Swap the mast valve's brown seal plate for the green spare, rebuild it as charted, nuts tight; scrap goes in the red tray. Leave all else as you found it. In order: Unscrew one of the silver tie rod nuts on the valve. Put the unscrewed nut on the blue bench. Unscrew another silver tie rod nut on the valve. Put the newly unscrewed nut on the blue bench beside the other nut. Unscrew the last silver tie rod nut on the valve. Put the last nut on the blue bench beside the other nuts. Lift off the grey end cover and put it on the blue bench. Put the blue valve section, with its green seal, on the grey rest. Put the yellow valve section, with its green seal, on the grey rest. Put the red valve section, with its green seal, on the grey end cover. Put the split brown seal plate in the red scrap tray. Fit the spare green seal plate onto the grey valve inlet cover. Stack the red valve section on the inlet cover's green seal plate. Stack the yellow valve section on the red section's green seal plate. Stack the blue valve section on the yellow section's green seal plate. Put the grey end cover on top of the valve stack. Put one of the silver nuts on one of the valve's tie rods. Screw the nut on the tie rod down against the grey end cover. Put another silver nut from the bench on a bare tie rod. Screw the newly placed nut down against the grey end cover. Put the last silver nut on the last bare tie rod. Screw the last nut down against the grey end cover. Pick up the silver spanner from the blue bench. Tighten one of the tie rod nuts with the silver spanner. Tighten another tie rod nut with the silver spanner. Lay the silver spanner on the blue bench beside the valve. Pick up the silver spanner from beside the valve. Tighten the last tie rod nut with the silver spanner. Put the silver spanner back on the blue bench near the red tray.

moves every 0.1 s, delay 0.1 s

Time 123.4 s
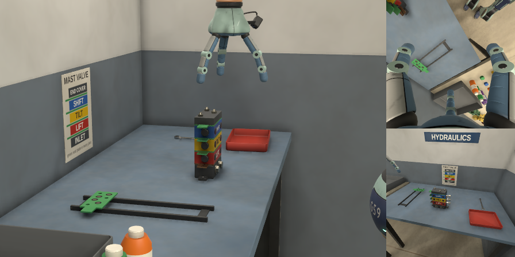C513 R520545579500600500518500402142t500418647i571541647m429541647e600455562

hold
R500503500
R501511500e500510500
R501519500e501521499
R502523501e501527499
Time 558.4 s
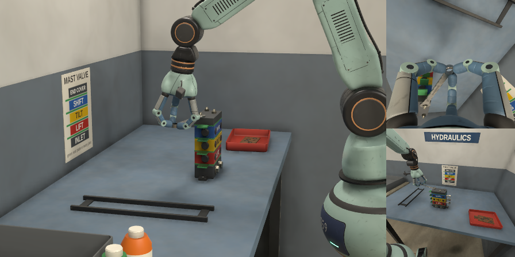C513 R486585619485599507413483546013t500483632i513506630m492509631e570481600

hold
R499500502501500500500
hold
hold
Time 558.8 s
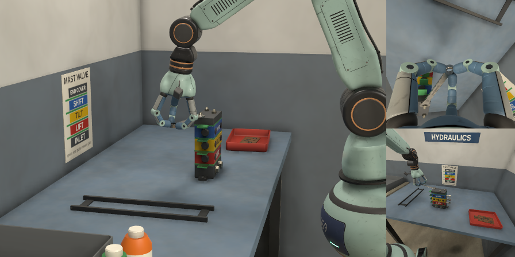C513 R486585619485599508413483546013t500483631i513506630m492509631e570481600

R492500506500506500500
R487500510500511500500
R489500508500508500500
hold
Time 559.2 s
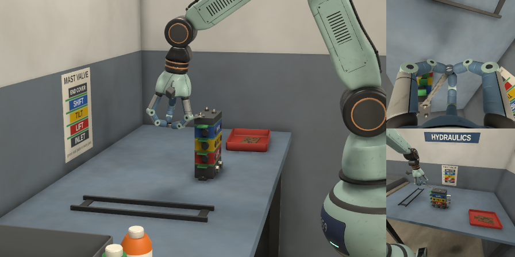C513 R483585621486599509418483555013t500483631i513506630m492509631e566482601

R499500502
hold
R498500503500501500500
R493500507500506500500
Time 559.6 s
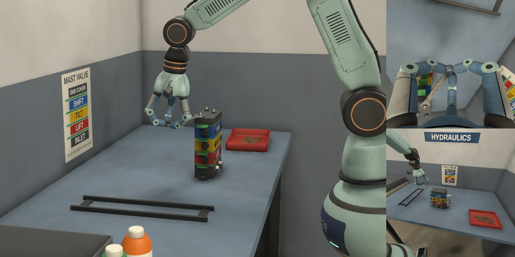C513 R482584622486599509419483556013t500483631i513506630m492509631e566482601

R488500511501510500500
R490500509501508500500
R496500505500503500500
hold
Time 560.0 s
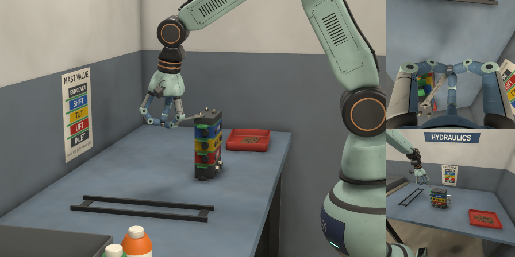C513 R479584624487599511425483564013t500483631i513506630m492509631e563484601

hold
R494501508500506500500
R489501512500510500500
R491500510500508499500t499512493i486492491m515491482
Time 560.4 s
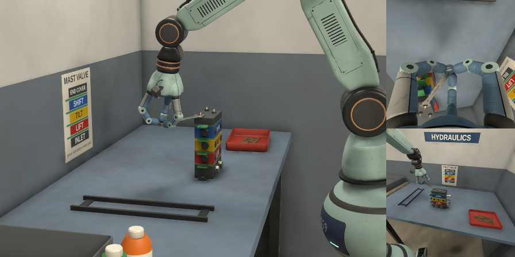C513 R477585626488599512430483569013t500483631i513506630m492509631e561485602

hold
Rt499512493m514491483
hold
R498500504
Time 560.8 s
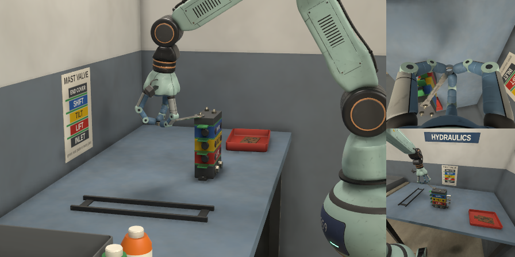C513 R477585627489599512432483571013t500483631i513506630m492509631e560485602

R495500508501505500500
R491500512501510500500
R493500511500507500500
hold
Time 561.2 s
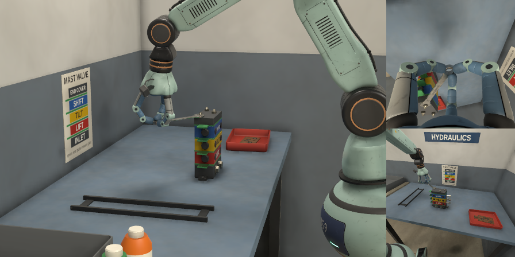C513 R474585629490599513439483577013t500482631i513506630m492509631e558487603

R499500503
hold
R498500504500501500500
R495500509500506500500
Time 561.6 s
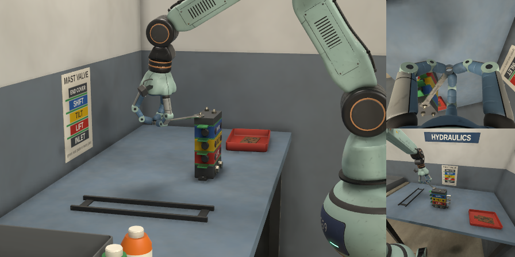C513 R474585630489599513439483578013t500482631i513506630m492509631e557487604

R492500513500510500500
R494500511500507500500
hold
R499500503501501500500
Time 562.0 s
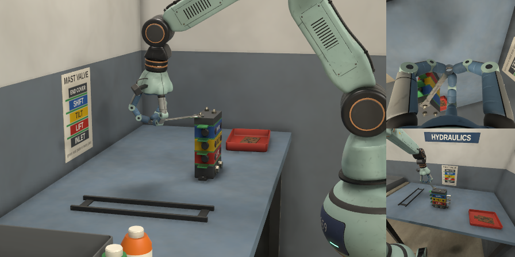C513 R472585632491599514447483583013t500482631i513506630m492508631e555488605

hold
hold
R496500509500505500500
R493500514500509500500
